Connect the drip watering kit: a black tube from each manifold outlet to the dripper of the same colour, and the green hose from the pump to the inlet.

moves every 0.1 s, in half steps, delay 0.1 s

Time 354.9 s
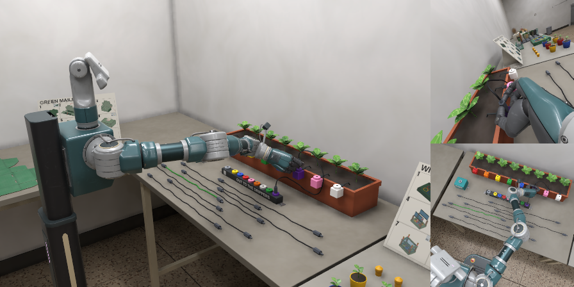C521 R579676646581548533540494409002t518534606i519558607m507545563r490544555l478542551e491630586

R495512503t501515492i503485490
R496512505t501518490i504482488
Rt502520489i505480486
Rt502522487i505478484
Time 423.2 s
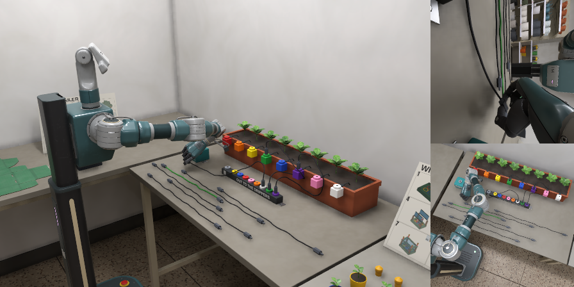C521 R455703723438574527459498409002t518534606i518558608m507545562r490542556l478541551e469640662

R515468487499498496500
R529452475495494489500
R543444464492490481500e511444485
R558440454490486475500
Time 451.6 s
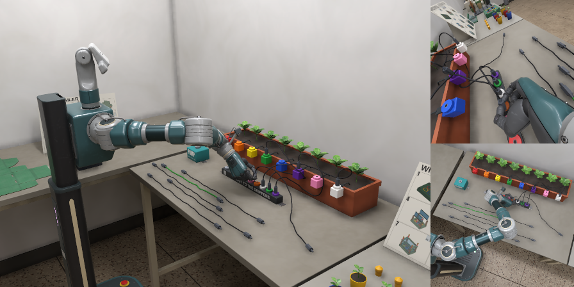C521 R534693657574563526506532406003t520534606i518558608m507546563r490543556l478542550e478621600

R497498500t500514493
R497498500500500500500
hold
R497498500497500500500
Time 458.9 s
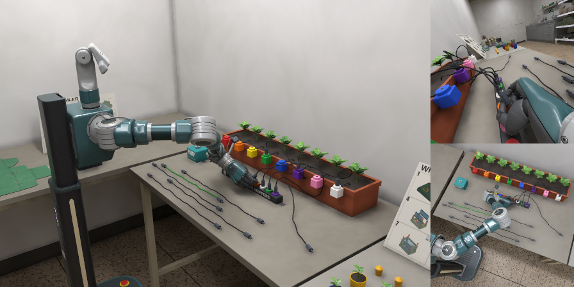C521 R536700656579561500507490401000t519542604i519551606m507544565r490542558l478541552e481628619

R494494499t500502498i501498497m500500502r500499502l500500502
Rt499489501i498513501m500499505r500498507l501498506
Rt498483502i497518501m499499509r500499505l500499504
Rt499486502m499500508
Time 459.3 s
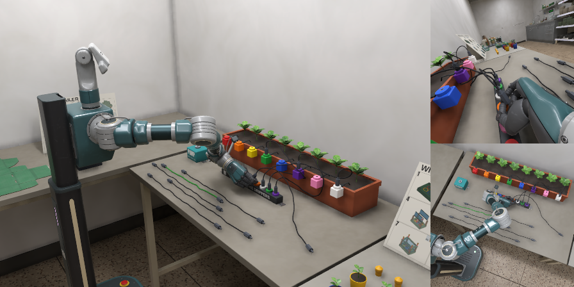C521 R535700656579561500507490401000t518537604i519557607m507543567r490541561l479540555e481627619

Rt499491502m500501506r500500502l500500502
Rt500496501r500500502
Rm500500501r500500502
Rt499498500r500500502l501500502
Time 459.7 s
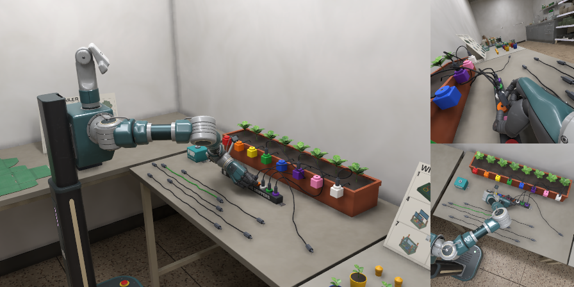C521 R535700656579561500507490401017t517525607i517570608m507544575r490541564l478539558e481627619

hold
hold
hold
R497496500503500505500
R497494500510502510500
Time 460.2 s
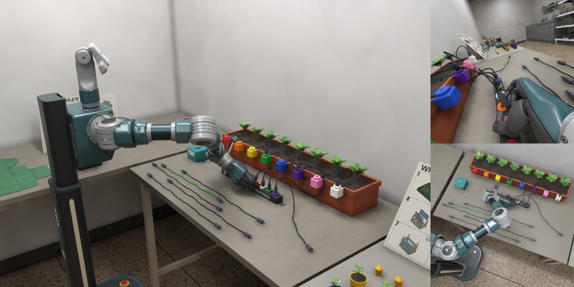C521 R535700656579561500507490401018t517524606i517570608m506544575r490541566l479539560e481627619

R498490497517502517500
R498486497522502521500t500501500
R499482496526500526500
R498484494527498528500
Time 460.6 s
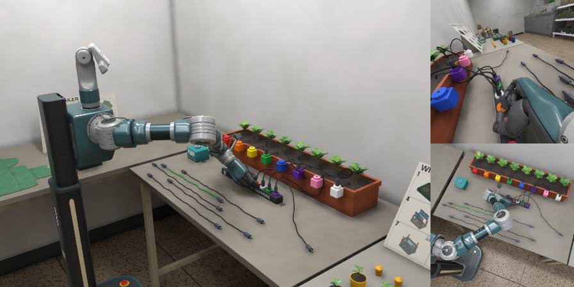C521 R535699656573568506506502400018t517524606i517570608m506544575r490541566l479539560e480625613

R499486496526498526500
R498488497522498521500
R499490498516498516500
R499492498510498510500
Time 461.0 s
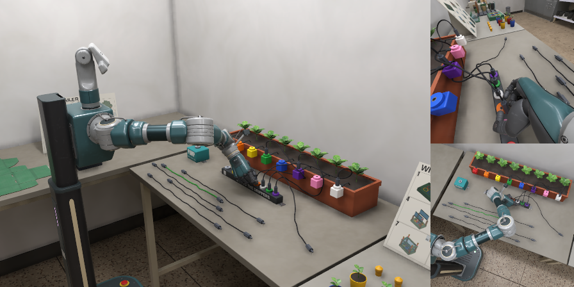C521 R535697655560578519505520402017t517524606i517570608m506544575r490541566l479539560e479622603

R497496500505498504500
R497498500
R497500500500500500500
hold
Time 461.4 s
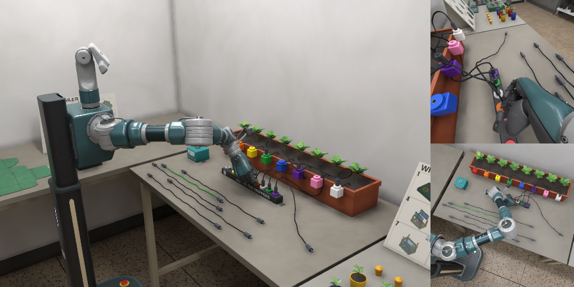C521 R535696655556579524505526403017t517524606i517570608m506544575r490541566l479539560e478622600

hold
R494506499
R492512499
R492514499
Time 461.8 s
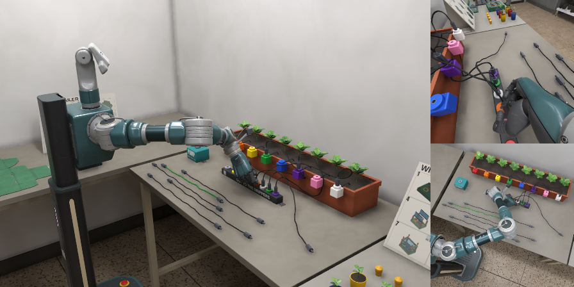C521 R535696655556579524505525403017t517524606i517570608m506544575r490541566l479539560e478622600

R494508499
R494504499
hold
hold
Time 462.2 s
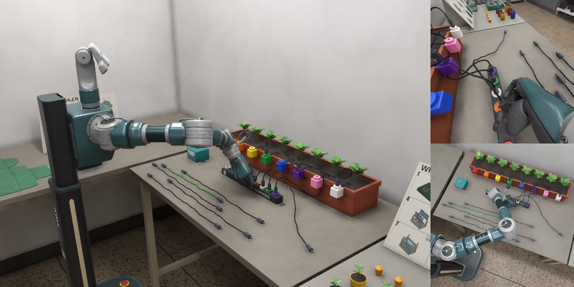C521 R534699655556579524505525403017t517524606i517570608m506544575r490541566l479539560e478623600

hold
Rt501505500i501495500
R498500501
Ri501495500
Ri500495500
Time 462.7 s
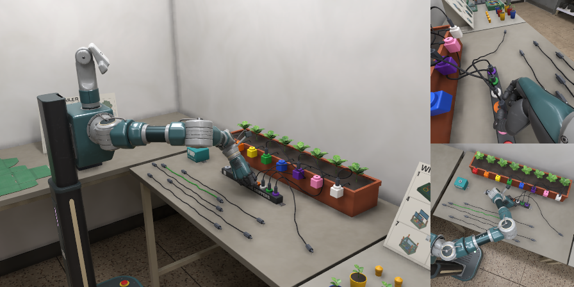C521 R534699655556579524505525403011t517528606i518566608m506544575r490541566l479539560e478623600

Rt500501500i500495500
Rt500501500i500495500
Rt500503500i501495500
Rt500504500i501495500
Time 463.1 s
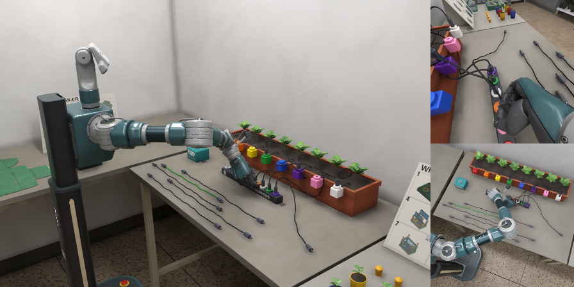C521 R534699655556579524505525403007t517530607i518560608m506543575r490541566l479539560e478623600

Rt500501500i500497500
Rt501509495i501491494m500500498r500500499l500500499
Rt503519488i504483487m500500497r500500497l500500497
Rt504526483i506477482m500500497
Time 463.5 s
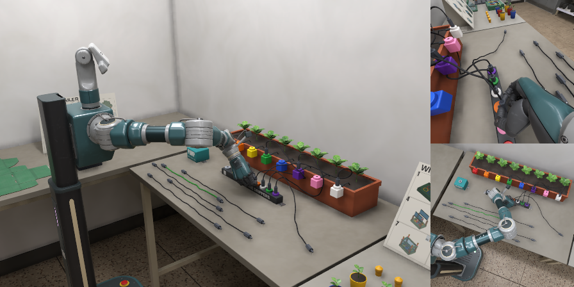C521 R534699655556579524505525403003t518532606i519557607m506543573r490541565l479539559e478623600

Rt503524485i505479484m500500497r500500497
Rt502522488i504480487m500500497r500500497l501501498
R497490500t501522486i504481488m500501498l501501498
R497484500m500501498r500500497l501501498
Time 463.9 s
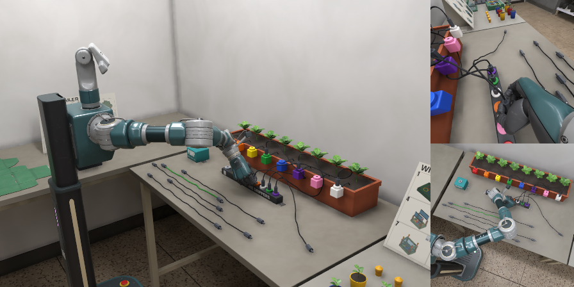C521 R534699655556579524505525403000t521540604i520550605m506544566r490541561l479540556e478623600

R498476501t500518488i503484489m500501498r500500497l500500498
R497474502t500518489i503485490m500500498l500500498
R496480501i503484489r500501497l500500498
Rt500519488l500501498
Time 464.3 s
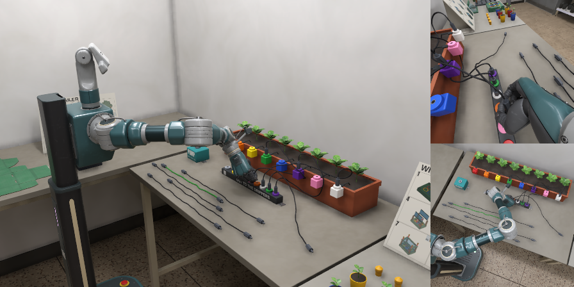C521 R534695655556579524505525403000t521540605i520550606m506545564r490541559l479540553e478622599

Rt500517489i503485490m500500499
R498498501t499513492i502489493r499501498l500501498
Rt499512492i502490493
Rr499501499
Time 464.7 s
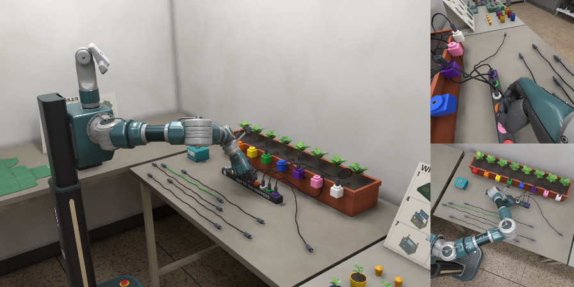C521 R534694655556579524505525403000t520541606i520550607m506545562r490542556l478542551e478621599

Rt499513492i502489493r500501500
hold
R497506500t498507495i501495495m500500502r500500502l500499501
R497512500t498496499i499508499m500499503r500498506l501498505
R497518500t497487500i497518501m500498510l501498508
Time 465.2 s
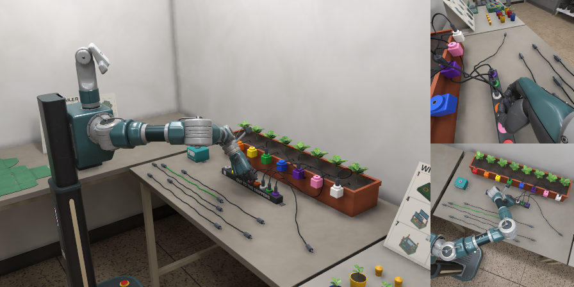C521 R534695655556579524505525403000t520540606i520550607m506545563r490543556l478541551e478621599

R498516501t498485502i497518502m500499506r500498508l500499505
R498510501t498487501i498512501m500500506l500500502
Rt499491500m500500504l500500502
Rt500497499m500500505
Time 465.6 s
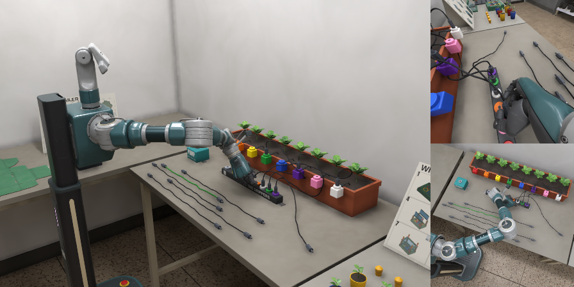C521 R534698655556579524505525403015t517526607i517568608m506544570r490540565l478539557e478623599

Rt500501499m500500503
hold
hold
hold
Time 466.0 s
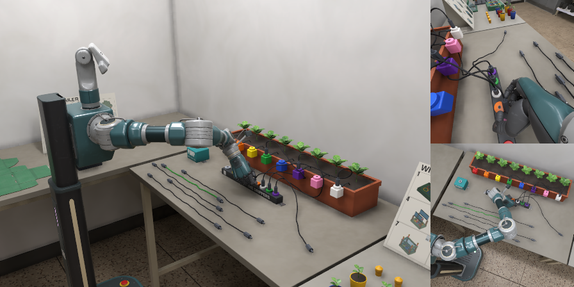C521 R534698655556579524505525403016t517525606i517569608m506544574r490540566l478539559e478623599

R497500500
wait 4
R496496501
R486486500
R476470500500496503500
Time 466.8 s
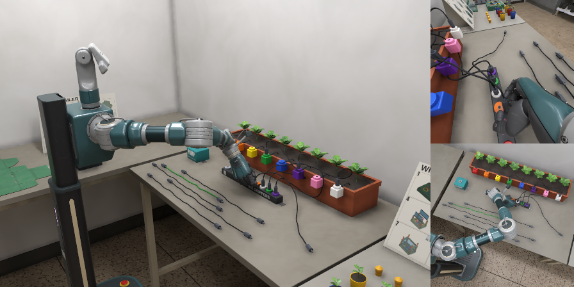C521 R534698655556579524505525403016t517525606i517569608m506544574r490540566l478539559e478623599

R464450498497490507500e490476472
R458438496497482510500e487468468
R457430494493472515500
R461430496491464521500
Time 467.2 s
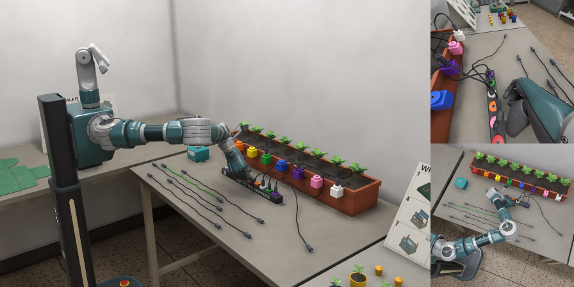C521 R528690654551582526510525404016t517525606i517569608m506544574r490540566l478539559e476619595

R466432497487460524500
R472438498487460524500
R477444499486460522500
R480452499487462519500
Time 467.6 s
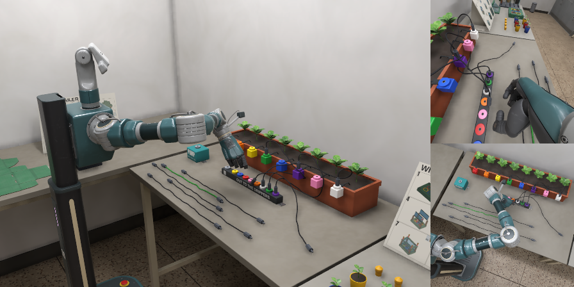C521 R520677654530590531532521408016t517525606i517569608m506544574r490540566l478539559e472613587

R484460499487468516500
R487468499489474512500
R491476501491482509500
R493484500492488506500
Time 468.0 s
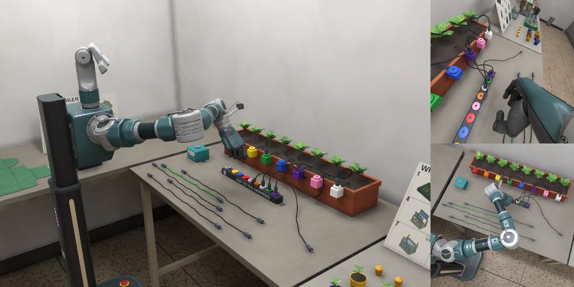C521 R516669654512595528550519415016t517525606i517569608m506544574r490540566l478539559e470610584

hold
R497496502498498501500
hold
R497500500
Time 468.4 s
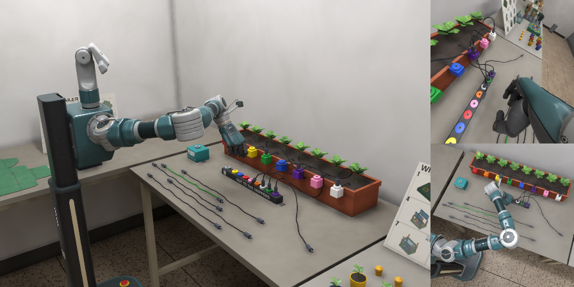C521 R516667654508596526554518418016t517525606i517569608m506544574r490540566l478539559e470609585

hold
B497497500
B488489500
B476477500
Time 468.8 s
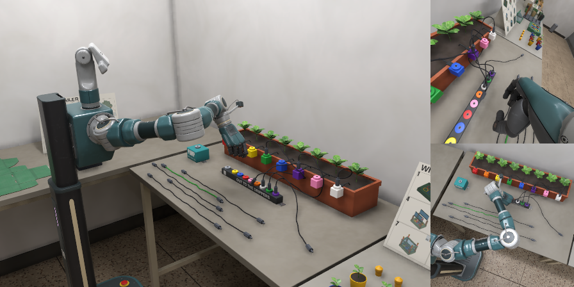C521 R516667653507596526554518418016t517525606i517569608m506544574r490540566l478539559e470610585

B466467500
B461463499
B463465499
B471473499
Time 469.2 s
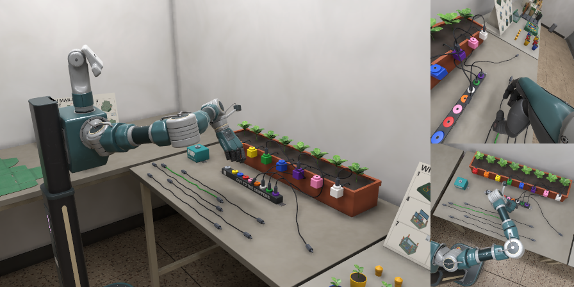C521 R512667637507596526554518418016t517525606i517569608m506544574r490540566l478539559e467610568

B485485500
hold
hold
hold
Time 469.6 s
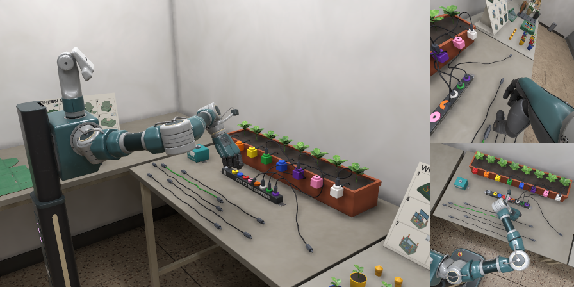C521 R509667625508596526554518418016t517525606i517569608m506544574r490540566l478539559e465609558

R498498497
hold
hold
hold
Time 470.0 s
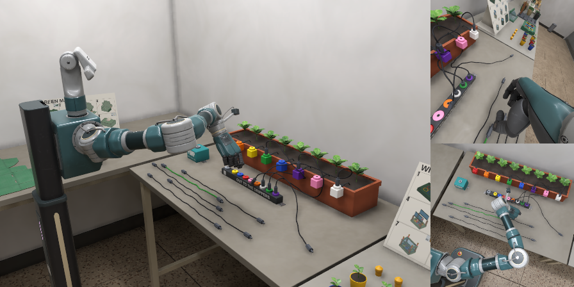C521 R510667627507596526554518418016t517525606i517569608m506544574r490540566l478539559e465610558

hold
hold
hold
R508502487497494502500
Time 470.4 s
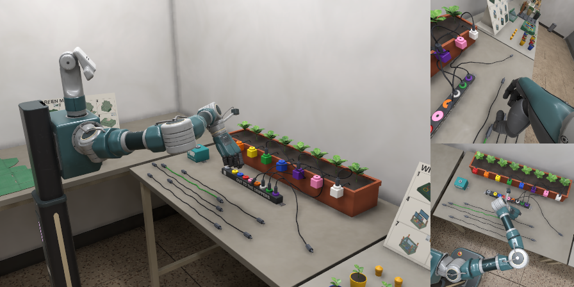C521 R510667627507596526554518418016t517525606i517569608m506544574r490540566l478539559e465610558

R519506472493488505500
R532512455490480510500
R541516444486472512500
R551520430480466514500
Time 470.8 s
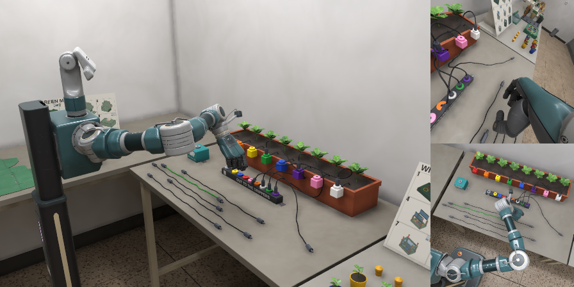C521 R513668622502597522559517421016t517525606i517569608m506544574r490540566l478539559e464611556

R558522423478460513500
R561522420475458513500
R560524419474458511500e495506489
R560524419472458510500
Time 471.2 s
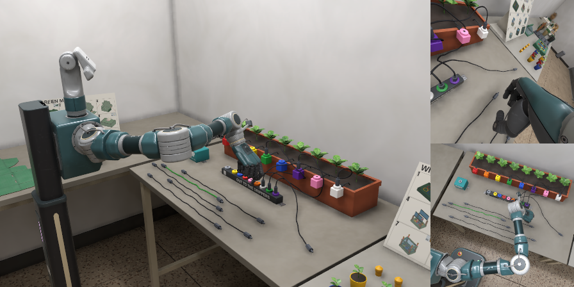C521 R524673606488599507576514437016t517525606i517569608m506544574r490540566l478539559e462614551

R560524419471458508500
R561524420472460505500
R561524420472460505500
R558524420471460504500e499522496
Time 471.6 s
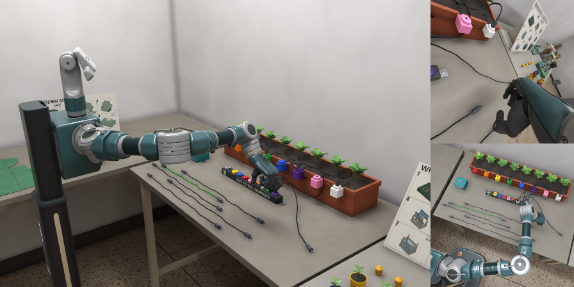C521 R537678588482597484591510459016t517525606i517569608m506544574r490540566l478539559e461615550

R558524420471460501500
R558526420472460498500
R560526421470460496500
R558530423471460494500
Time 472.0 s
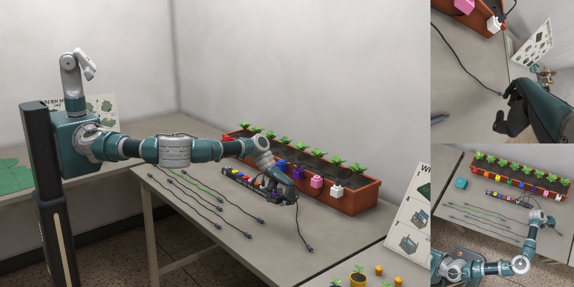C521 R549683570487591461598507483016t517525606i517569608m506544574r490540566l478539559e462619550

R557534425471460491500
R553542429473462490500
R547550438476464490500
R535552453481472491500
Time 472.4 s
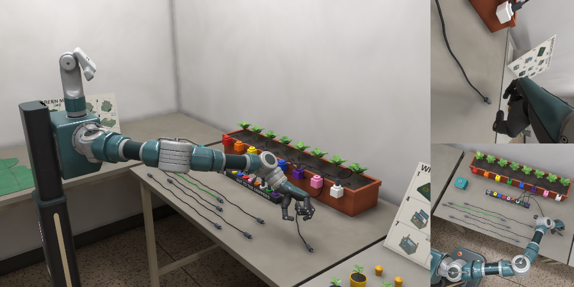C521 R561690554503581442600503509016t517525606i517569608m506544574r490540566l478539559e462623549

R523552469487480492500
R510542486
R501530494
R497514500
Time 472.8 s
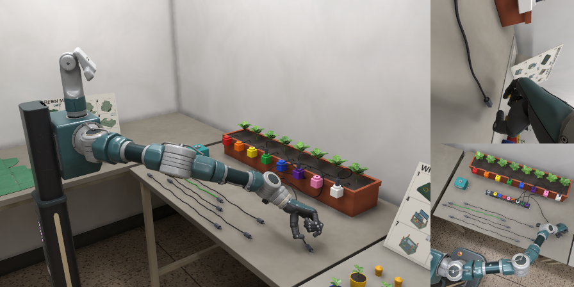C521 R567700545515575435597500524016t517525606i517569608m506544574r490540566l478539559e463628551

R497504500500500500500
R497498502
R497498502
hold
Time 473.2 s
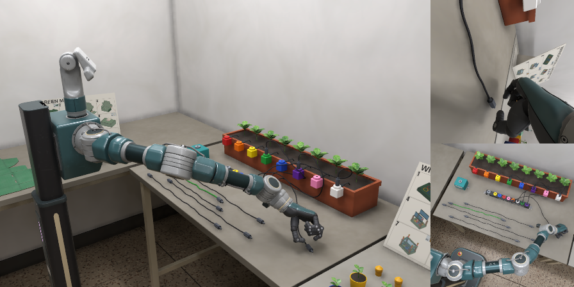C521 R568702545516575435597500524016t517525606i517569608m506544574r490540566l478539559e464629552

hold
hold
R494496502
hold
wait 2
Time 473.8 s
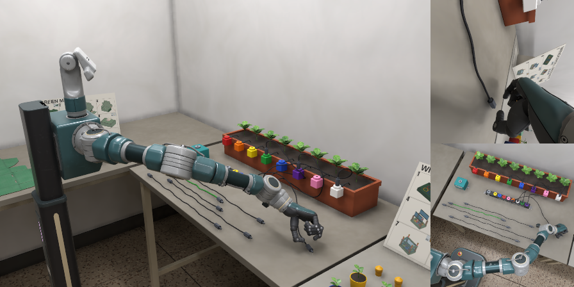C521 R568702545516575435597500524016t517525606i517569608m506544574r490540566l478539559e464629552

R497510500498498501500
R500522500498496501500
R500532500498494501500
R498530501
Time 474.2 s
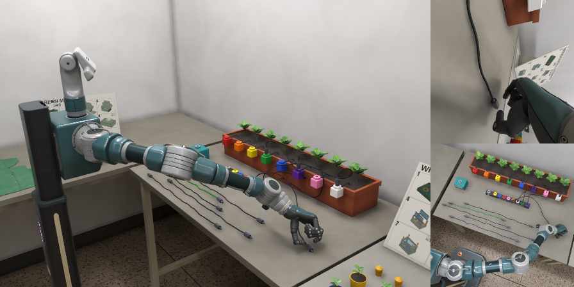C521 R568705545516574435597501526016t517525606i517569608m506544574r490540566l478539559e464630553

R494524499498498501500
R496516501
hold
hold
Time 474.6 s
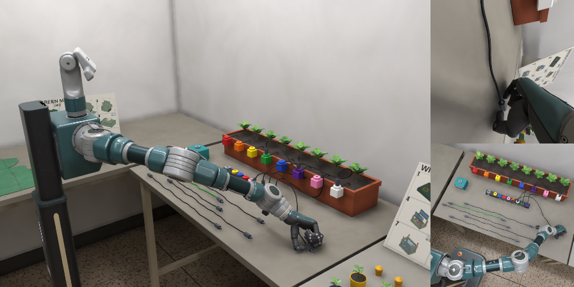C521 R568710545517574435596502527016t517525606i517569607m506544574r490540566l478539559e465632555

Rt500502501i500498501
Rt500505501i500496501
R495502503
Ri501495500
Ri501495500
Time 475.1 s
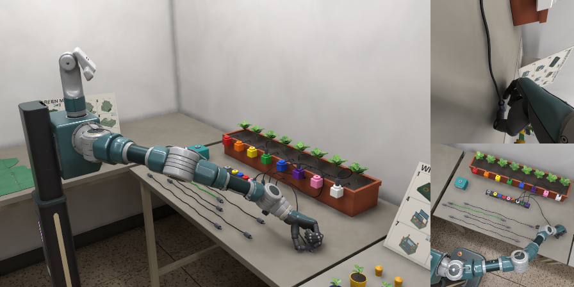C521 R568709545517574435596502527012t517528607i517567608m506544574r490540566l478539559e465632555

Rt501501499i501495500
Rt501502499i501495500
Rt501503499i501495500
Rt500503500i500495500
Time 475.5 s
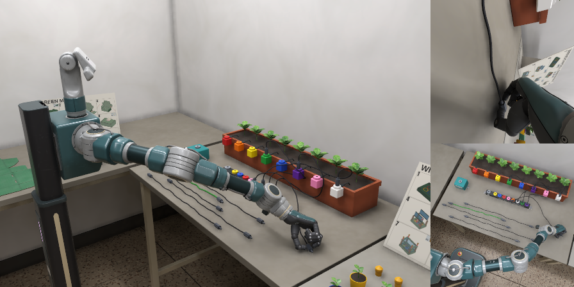C521 R568709546517574435596502527008t517530606i518563608m506544574r490540566l478539559e466632555

Rt500503500i500495500
Rt500502499i500496499
Rt502513493i503487493m500500497r500501498l501500499
Rt503522486i505479485r500500497l501500497
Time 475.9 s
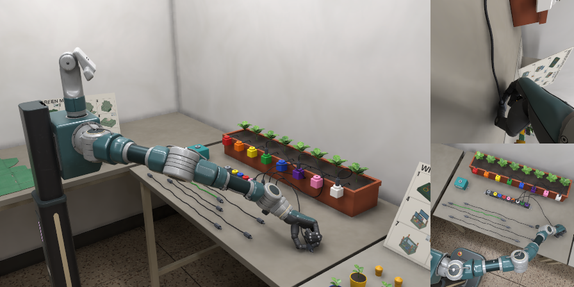C521 R568709546517574435596502527004t517533606i518560608m506544574r490540566l478539559e466632556

R494500499t504524484i505478484m500500497
R494494499t504525484i504477485m500500497r500500497
R494482499m500500497r500500497l501500498
R494468499t502522486i505479486m500500497l501501498
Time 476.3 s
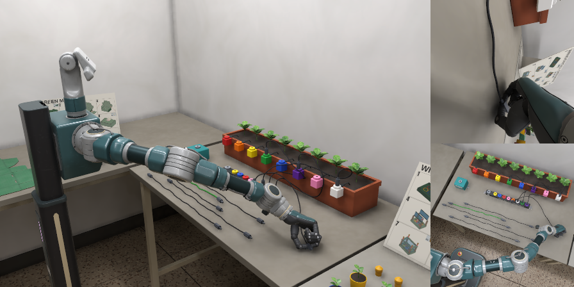C521 R568709546517574435596502527001t519535605i519558606m506544571r490540563l479539556e465632555

R496458501t501519488i504482488m500500497r500500497l500501498
R496468501t500514491i503486491m500500497l500500498
Rt499510494i502489494m500500497r500501497l500500498
Rm500500497r500501497l500501498
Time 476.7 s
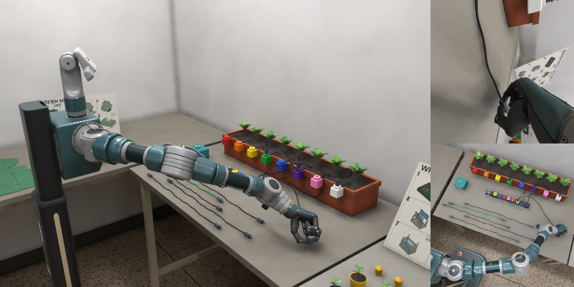C521 R568703545517574435596502527001t519535606i518558607m506544567r490540559l479540554e464629552

Rm500500497l500501498
hold
R493486497m500501498r500501499l500501499
R488466494
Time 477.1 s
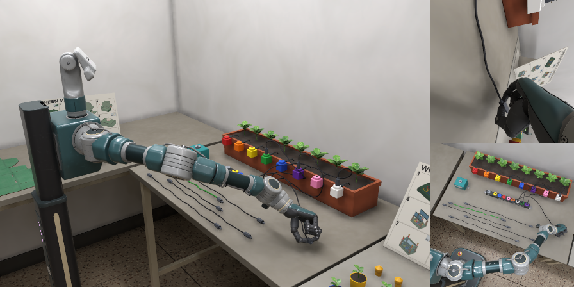C521 R568703545517574435596502527001t518535606i518558607m506544563r490541557l478541551e464629552

R483438490502500496500
R478414489505502494500r499502499
R476390487510506490500
R478372489514508488500t500513493i502488493
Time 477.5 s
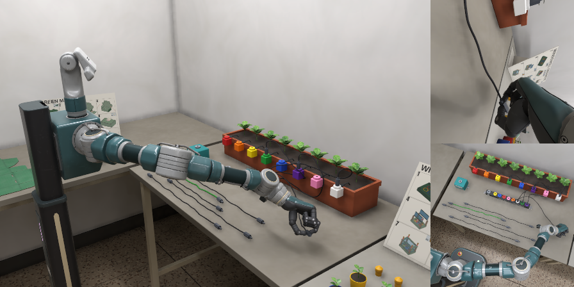C521 R566693544518574436596500527002t518534606i518558607m506545562r490542556l478542551e459626545

R480360492515508487500t501515492i503486492m500500501
R485356496514508485500t502518490i504484490
R491356501514508485500t502520488i504481488
R495358506514508485500t502522485i505479485
